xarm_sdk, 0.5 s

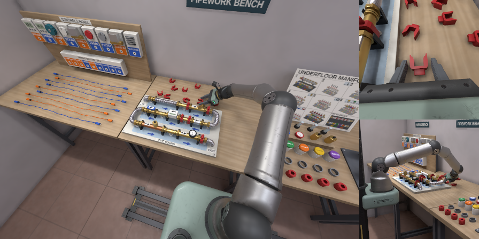R 687 203 18, 1 76 -64, 100 -1 0, 51. Base. Camera 3 170 707, 57 16 -81, 27 -96 0
arm.set_servo_cartesian([687.5, 203.4, 18.0, 179.8, -49.8, 89.4])
arm.set_gripper_position(397)
base.move(0.0, 0.0, 0.0)

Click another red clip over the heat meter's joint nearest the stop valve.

arm.set_servo_cartesian([687.4, 203.5, 26.0, 179.8, -49.8, 89.3])
arm.set_gripper_position(221)
